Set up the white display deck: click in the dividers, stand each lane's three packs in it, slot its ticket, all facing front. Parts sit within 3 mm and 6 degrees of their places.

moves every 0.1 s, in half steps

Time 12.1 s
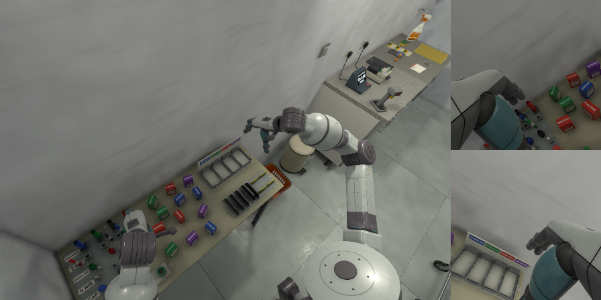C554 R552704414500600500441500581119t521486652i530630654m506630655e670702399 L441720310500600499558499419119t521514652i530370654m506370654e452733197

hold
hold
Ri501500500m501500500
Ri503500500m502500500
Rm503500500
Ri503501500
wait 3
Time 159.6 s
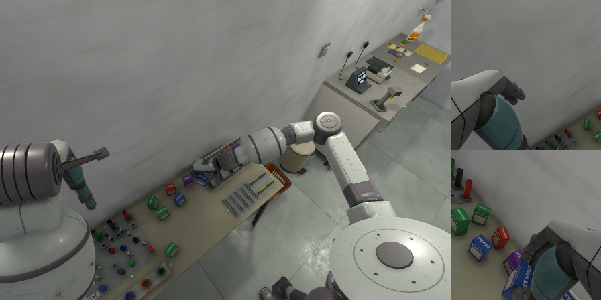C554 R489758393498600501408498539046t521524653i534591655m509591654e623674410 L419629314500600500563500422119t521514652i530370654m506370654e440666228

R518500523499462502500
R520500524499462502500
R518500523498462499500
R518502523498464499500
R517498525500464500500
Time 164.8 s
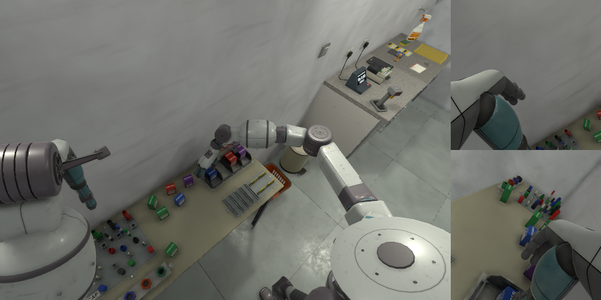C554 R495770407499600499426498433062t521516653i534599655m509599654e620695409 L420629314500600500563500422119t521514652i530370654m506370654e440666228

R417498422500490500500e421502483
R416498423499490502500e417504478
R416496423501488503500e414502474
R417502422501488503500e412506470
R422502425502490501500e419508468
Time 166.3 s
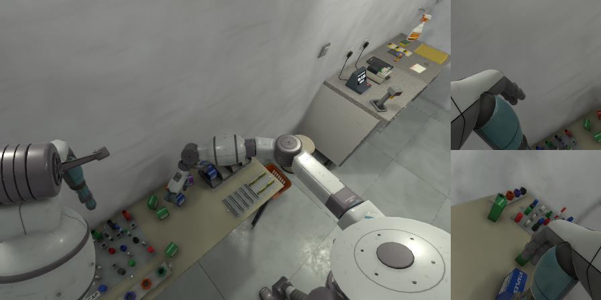C554 R460773374498600498438497422062t521516653i534599655m509599654e584699396 L419629314500600500563500422119t521514652i530370654m506370654e440666228

R499536502
R500536500
R500534500
R500526500
R500514500
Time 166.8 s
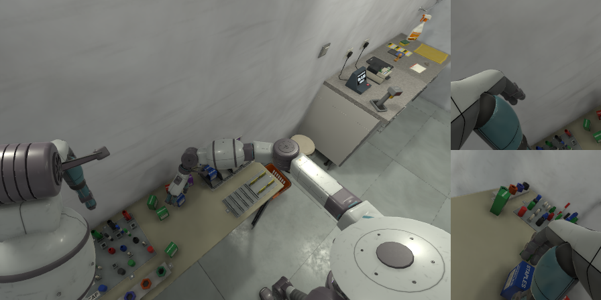C554 R460782374498600498438497422062t521516653i534599655m509599654e583705395 L419629314500600500563500422119t521514652i530370654m506370654e440666228

hold
R500500500
hold
Rt500503500i500498500m500498500
Rt500506500i500495500m500495500
Rt500506500i500495500
Rt500505500i500495500m500495500
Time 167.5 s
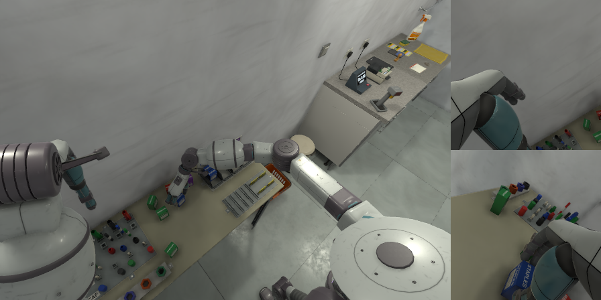C554 R460782374498600498438497422052t521522653i534595655m509595654e583705394 L419629314500600500563500422119t521514652i530370654m506370654e440666228

Rt500504500i500495500m500495500
Rt500503500i500495500m500495500
Rt500499500i500499500m500499500
Rt500504499i500499499m500499499
Rt501509499i499497499m499498499
Rt501511498i499496499m499496498
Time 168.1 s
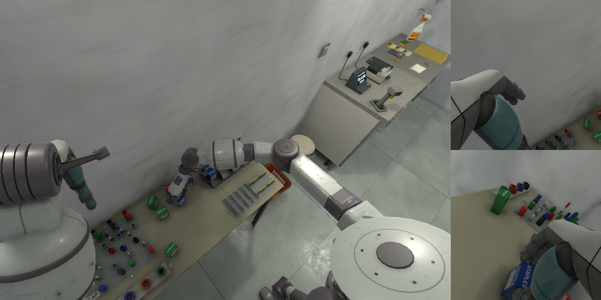C554 R460782374498600498438497422048t521523653i534592654m509592654e583705394 L419629314500600500563500422119t521514652i530370654m506370654e440666228

R500498500m500496499
R500482500t501510499i500494500m500495499e500482504
R500464500
R500444500t500509499
R502432501
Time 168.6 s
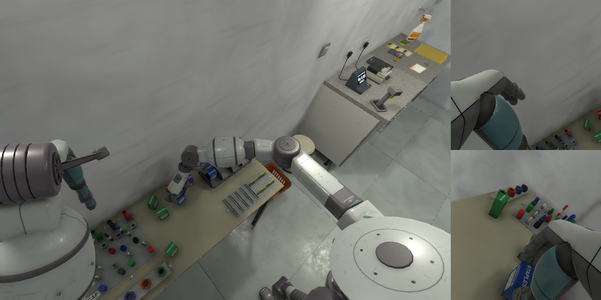C554 R460777374498600498438497422046t522524653i534591655m509591654e584701396 L419629314500600500563500422119t521514652i530370654m506370654e440666228

R512416507e518450516
R529414518500504500500e534444524
R555436537500508500500e561456534
R578466549498510499500e584478539
R593490559498510499500e596492539
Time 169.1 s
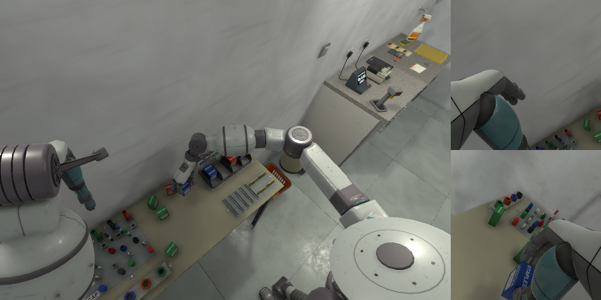C554 R470758381498600499434498425046t521524653i534591655m509591654e596690403 L419630313501600500563500422119t521514652i530370654m506370654e440667228

R594496562498510499500e597494533
R592500560498510499500e597494526
R593500559498510499500e597496523
R593500559500510500500e597496519
R591504558501510498500e593498514
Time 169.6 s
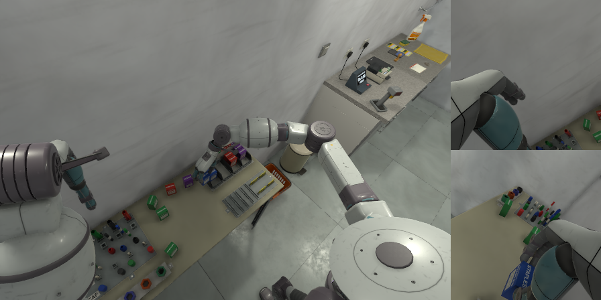C554 R495758396497600498428497431046t521524653i534591655m509591654e623689410 L419630314501600500563499422119t521514652i530370654m506370654e440667228

R580510553501510498500e580500508
R568524543498508499500e563510505
R539536525e535516501
R514540511
R500528500
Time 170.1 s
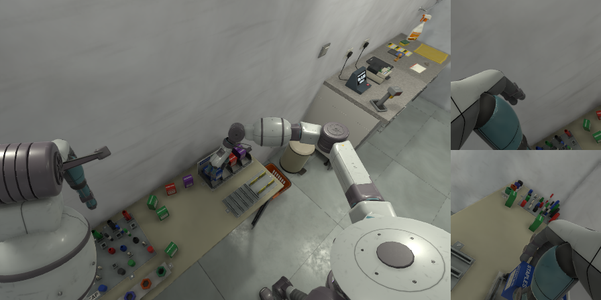C554 R509764406497600498424497435046t521524653i534591655m509591654e637691411 L420629314500600500563500422119t521514652i530370654m506370654e440666228

R498510499
hold
hold
hold
hold
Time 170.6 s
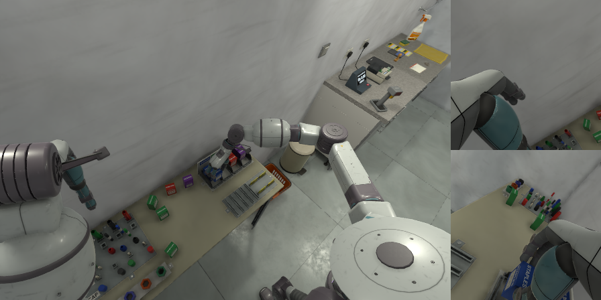C554 R509766406497600499424497435046t521524653i534591655m509591654e636692411 L419629314500600500563500422119t521514652i530370654m506370654e440666228

R496516502499500497500
R493534503
R493544503
R496542507498502499500e489518498
R497538505e489514498
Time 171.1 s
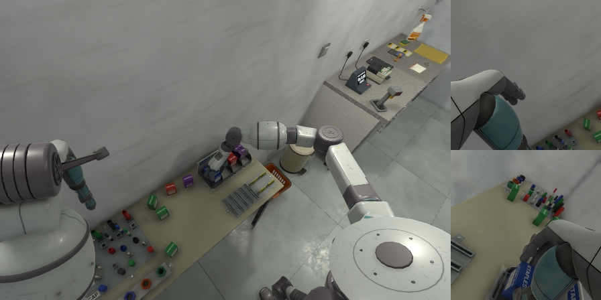C554 R508774407499600498424498436046t521524653i534591655m509591654e634696411 L419629314500600500563500422119t521514652i530370654m506370654e440666228

R499534502500500500500e492514497
R499526502
R500522500
hold
R500504500
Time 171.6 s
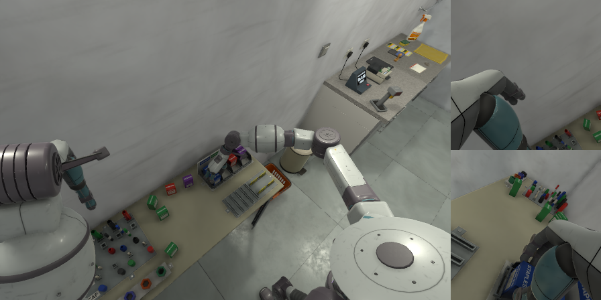C554 R508780407499600497424498435046t521524653i534591655m509591654e632699410 L419629314500600500563500422119t521514652i530370654m506370654e440666228

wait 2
Rt501508499i499496499m500497500
Rt500503500i500499500m500499500
Rt500499500i500501500m500501500
R500502500
Rt500499500i500501500m500501500
Ri500501500m500501500
Rt500497500i500503500m500503500
Rt500493500i500508500m500507500
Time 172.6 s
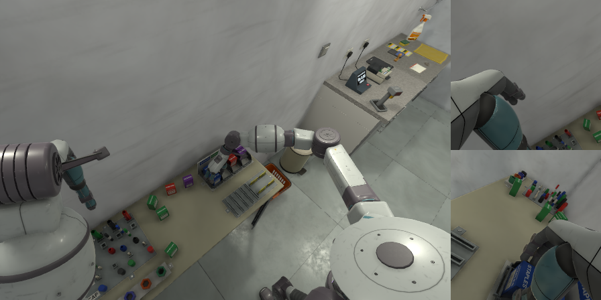C554 R508781407499600498424498436053t521521653i534594655m509594654e632699410 L419629314500600500563500422119t521514652i530370654m506370654e440666228

Ri500506500m500506500
Rt500497500m500503500
hold
hold
R500496500
R500482500
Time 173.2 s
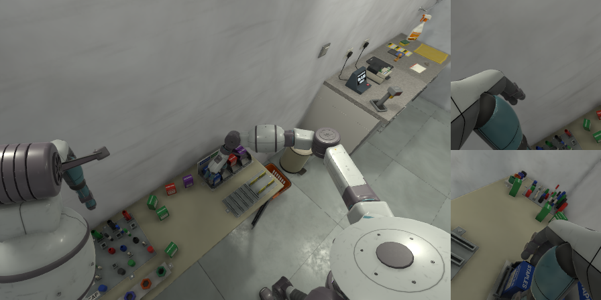C554 R508780407499600498424498436062t521516653i534599655m509599654e632699410 L419629314500600500563500422119t521514652i530370654m506370654e440666228

R498464499
R484452488
R467454474e476472501
R443466455500502500500e453476499
R427480444e439484495
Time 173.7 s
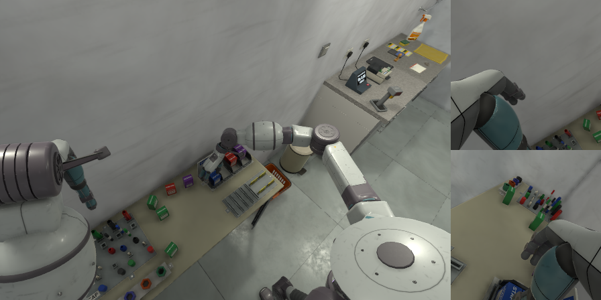C554 R499770400499600497423498436062t521516653i534599655m509599654e628694411 L420629314500600500563500422119t521514652i530370654m506370654e440666228

R419494434e428494490
R416498435502502501500e425496488
R414500434e421498483
R417500433e423498480
R416496435501502503500e422496477
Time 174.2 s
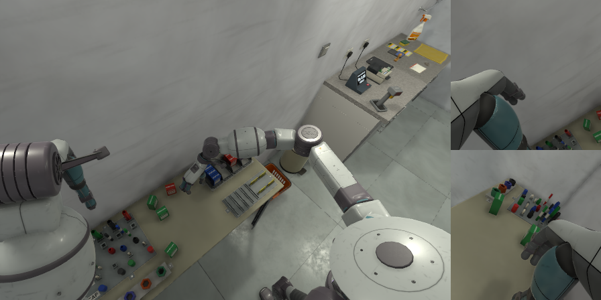C554 R477769383499600498422498437062t521516653i534599655m509599654e607693407 L419629314500600500563500422119t521514652i530370654m506370654e440666228

R417502433e422498474
R417502433501502503500e419500470
R416500435e420498466
R416498435502502501500e420498461
R419500434502502501500e420500459
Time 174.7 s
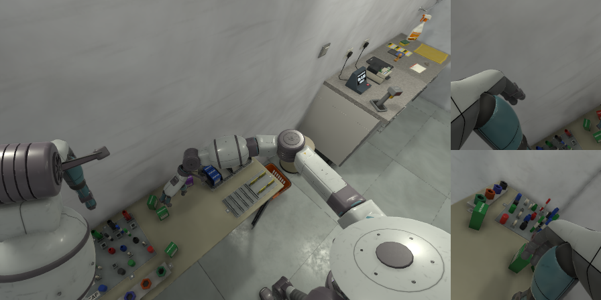C554 R455770365499600498421498438062t521516653i534599655m509599654e586692398 L419629314500600500563499422119t521514652i530370654m506370654e440666228

R424500437e427502458
R433500446501502503500e436502459
R447508460e450506466
R463512472
R484514485
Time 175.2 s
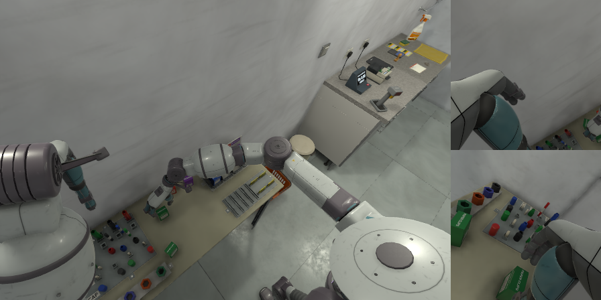C554 R441771354498600499421498439062t521516653i534599655m509599654e570694388 L419629314500600500563499422119t521514652i530370654m506370654e440666228

R493502496
hold
hold
hold
hold
R500518500
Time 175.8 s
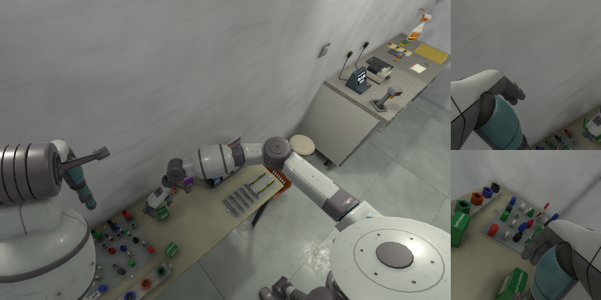C554 R441771354498600499421497439062t521516653i534599655m509599654e569694387 L419629314500600500563500422119t521514652i530370654m506370654e440666228

R499536502
R499544502
R497534501
R498520499
hold
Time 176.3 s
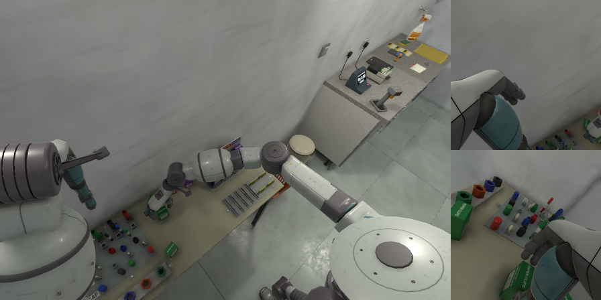C554 R440780354498600498421497439062t521516653i534599655m509599654e569700386 L419629314500600500563500422119t521514652i530370654m506370654e440666228

hold
hold
Rt501503500i500498500m500498500
R500500500t501506500i500495500m500495500
hold
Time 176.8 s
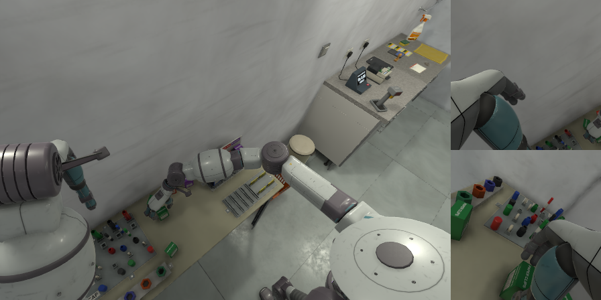C554 R440780354498600499421497439060t521518653i534598655m509598654e569700386 L419629314500600500563500422119t521514652i530370654m506370654e440666228

Rt500505500i500494500m500495500
Rt500504500i500494500m500495500
Rt500504500i500494500m500495500
Rt500500499i500498500m500499500
Rt500504499i500498499m500499499
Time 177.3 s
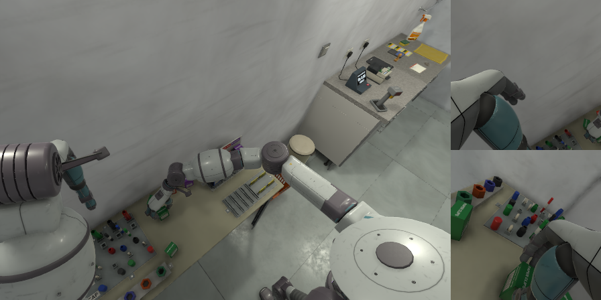C554 R440780354498600499421497439049t522522653i534591655m509591655e569700386 L419629314500600500563500422119t521514652i530370654m506370654e440666228

Rt500509499i499496499m500498499
Rt501512499i499495499m500496499
R500496500
R500482500t501511499i500493499m500494499e501480503
R500464500
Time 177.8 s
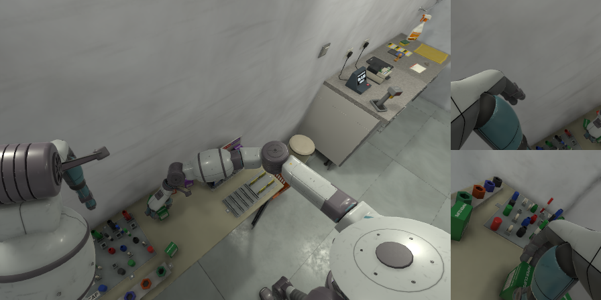C554 R440779354498600499421497439046t521524653i534591655m509591654e569699386 L419629314500600500563500422119t521514652i530370654m506370654e440666228

R500444500
R504432500t501511498i499494499
R511416512e517448518
R525414528e529446525
R546438550e547464534
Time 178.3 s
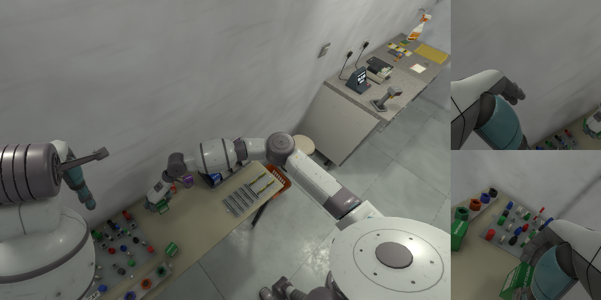C554 R443760356497600499421497439046t521524653i534590655m509591654e573687390 L419629314500600500563500422119t521514652i530370654m506370654e440666228

R565468569e566486542
R575492580500498500500e572500543
R577498584e576506541
R576500581498498499500e574508537
R575498580e572506532
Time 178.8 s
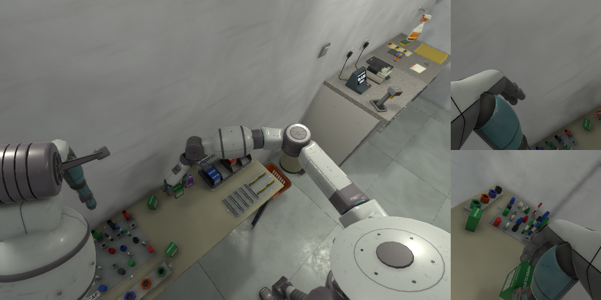C554 R461755377497600499421497438046t521524653i534590655m509591654e592686401 L419629314500600500563500422119t521514652i530370654m506370654e440666228

R576502579499498497500e570508528
R576500581501498498500e569506525
R576504581e569508522
R575498583500498500500e566504518
R575500583e566506516
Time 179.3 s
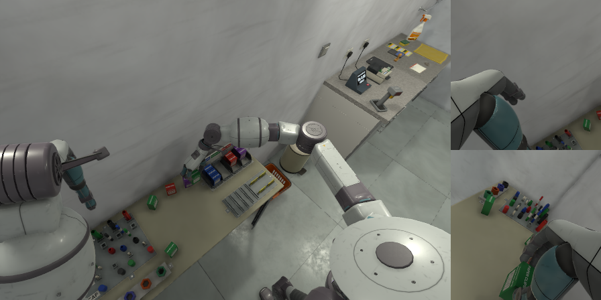C554 R481756398497600499422497437046t521524653i534590655m509591654e611688408 L419629314500600500563500422119t521514652i530370654m506370654e440666228

R576500581498498499500e562506513
R575502580499498497500e557506510
R575498580e554504508
R575500580501498498500e551504506
R575504580e546504506
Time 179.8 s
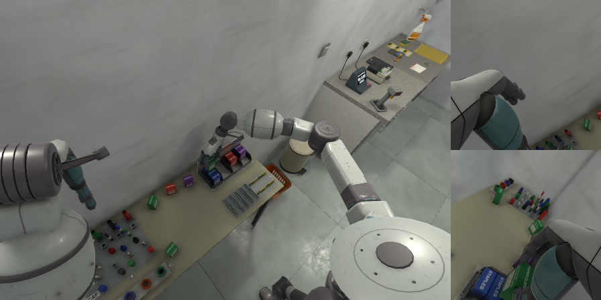C554 R499755417497600499423497436046t521524653i534590655m509591654e627689411 L419629314500600500563500422119t521514652i530370654m506370654e440666228

R566512572e538508503
R554522560e529512502
R532536535500498500500e514516500
R513542513
R500528500
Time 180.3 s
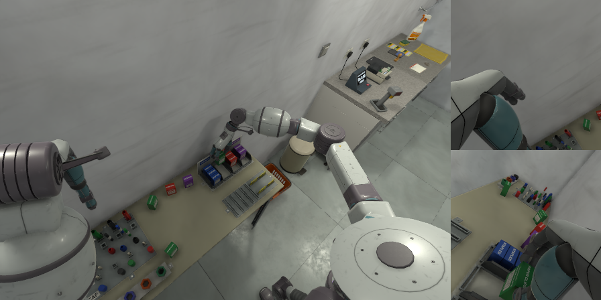C554 R513762432497600498424497435046t521524653i534590655m509591654e633693411 L419629314500600500563500422119t521514652i530370654m506370654e440666228

hold
R498500499
hold
R500504500
R497516501501502498500
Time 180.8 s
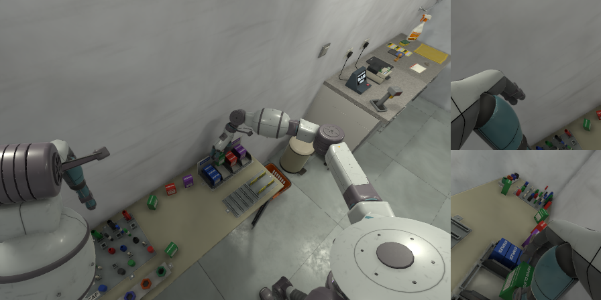C554 R513764432497600499424497435046t521524653i534590655m509591654e633694411 L419629314500600500563500422119t521514652i530370654m506370654e440666228

R494532501503504499500
R493542503
R497544505
R498538503e489516498
R499536502e492512497
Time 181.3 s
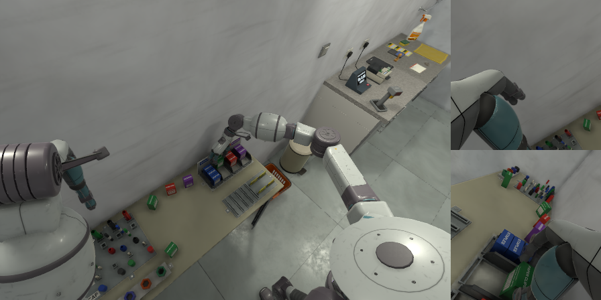C554 R512774433498600500423498436046t521524653i534590655m509591654e631699410 L419629314500600500563500422119t521514652i530370654m506370654e440666228

R499528502e494510498
R500522500
R500512500t502511499m499495499
hold
hold
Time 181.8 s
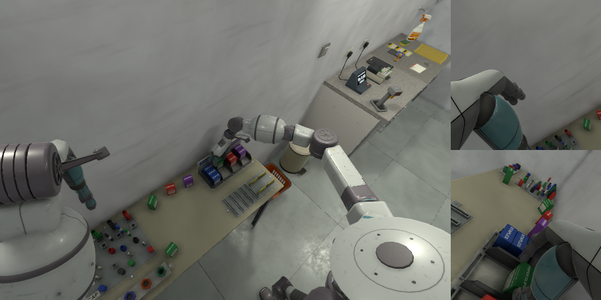C554 R512778433497600500423498436046t522524653i534590655m509590654e630700410 L419629314500600500563500422119t521514652i530370654m506370654e440666228

hold
Rt501508499i500496499m500497499
Rt500503500i500499500m500499500
Rt500499500i500501500m500501500
hold
Rt500499500i500501500m500501500
Ri500501500m500501500
Rt500497500i500503500m500503500
Rt500495500i500504500m500505500
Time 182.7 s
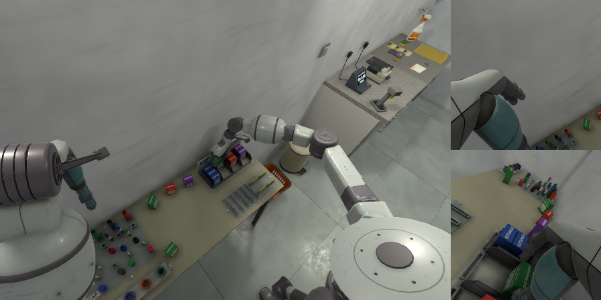C554 R512779433497600500423498436053t522520654i534593655m509594654e630700410 L419629314500600500563500422119t521514652i530370654m506370654e440666228

Rm500504500
Rt500499500i500502500
R498496499t500501500
R498480499t500502500
R499462494
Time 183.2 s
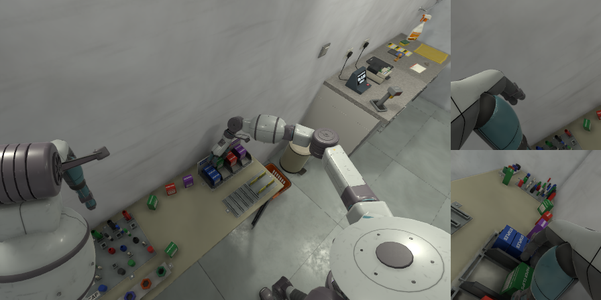C554 R511777433497600500423498436057t522518654i534596655m509597654e630700410 L419629314500600500563500422119t521514652i530370654m506370654e440666228

R496454476500502500500
R489460453500504500500e516474505
R461478438500508500500e492480502
R428492433498510499500e459488498
R405500433497512501500e435494494
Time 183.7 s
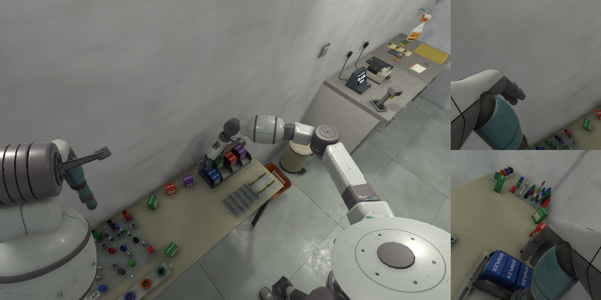C554 R504769421498600500420498440057t522519654i534596655m509597654e629695411 L420629314500600500563500422119t521514652i530370654m506370654e440666228

R399502439499512502500e428496490
R400500444500512500500e423494487
R400498444500512500500e418494484
R402500445499512502500e417496481
R399498446501512503500e418494476
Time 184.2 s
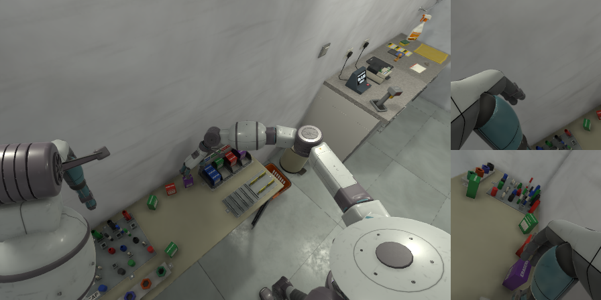C554 R475769404498600499413498451057t522519654i534596655m509597654e608693407 L419629314500600500563500422119t521514652i530370654m506370654e440666228

R398500448502512501500e414494472
R399502446500512500500e413496466
R404500449499512502500e418496465
R415500455501512503500e425496465
R434508466502508501500e442502468
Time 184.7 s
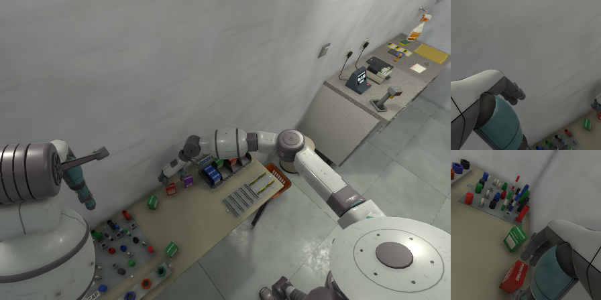C554 R451770391498600499408498460057t522519654i534596655m509597654e585692398 L419629314500600500563499422119t521514652i530370654m506370654e440666228

R453512477502506501500e458506476
R476512489
hold
R501498503
hold
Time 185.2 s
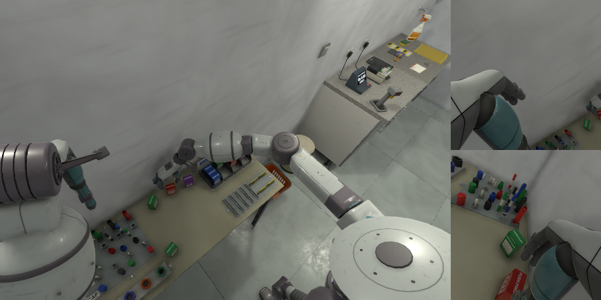C554 R446771389498600499408498462057t522519654i534596655m509597654e579693394 L419629314500600500563500422119t521514652i530370654m506370654e440666228

hold
hold
R500514500t500498500i500503500m500502500
R499528502
R499538502499502502500m500502500
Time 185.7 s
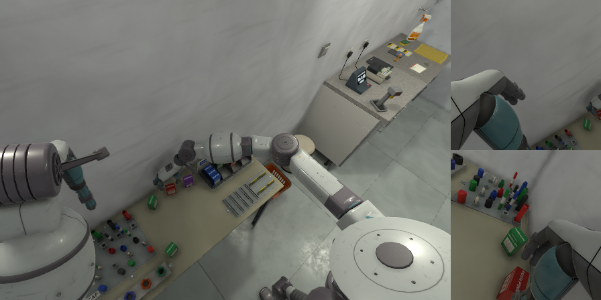C554 R446775389498600499408498462060t522518654i534598655m509598655e579695394 L419629314500600500563500422119t521514652i530370654m506370654e440666228

R500536500
R501532498502500501500
R498524499e496508495
R500516500
R500506500
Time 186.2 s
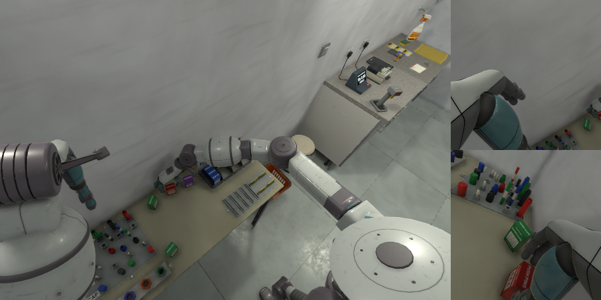C554 R446781389497600500408497462061t522517654i534599655m509599655e579699393 L419629314500600500563500422119t521514652i530370654m506370654e440666228

hold
hold
Rt500502500i500498500m500498500
Rt500506500i500495500m500495500
hold
Ri500495500m500495500
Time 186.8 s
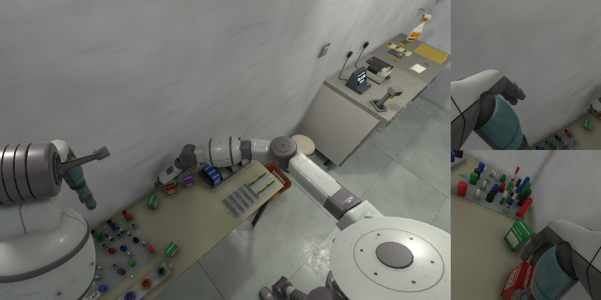C554 R446782389497600500408497462055t522520654i534596655m509596655e579699393 L419629314500600500563500422119t521514652i530370654m506370654e440666228

Rt500504500i500494500m500495500
Rt500504500i500494500m500495500
Rt500501500i500499500m500499500
Rt500505499i499499499m500499499
Rt500510498i499497499m500498499
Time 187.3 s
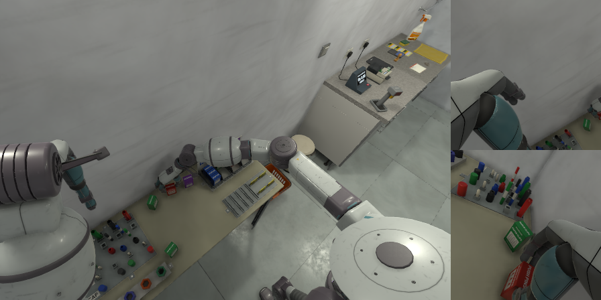C554 R446781389497600500408497462049t522523654i534592655m509592655e579699393 L419629314500600500563500422119t521514652i530370654m506370654e440666228

Rt500511498i499495499m500496499
R500498500
R500482500t501510498i500493499m500494498
R500464500
R500444500m500494499
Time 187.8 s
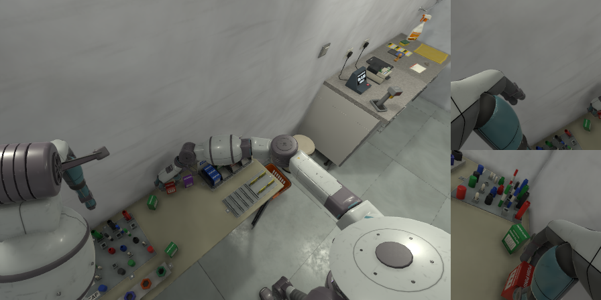C554 R446777389497600500408497462046t521524653i534591654m509591654e579697394 L419629314500600500563500422119t521514652i530370654m506370654e440666228

R503434499e508458510
R513418506e516448515
R527416513498498499500e532448520
R557436526498494499500e556464531
R582466538500490500500e577484539
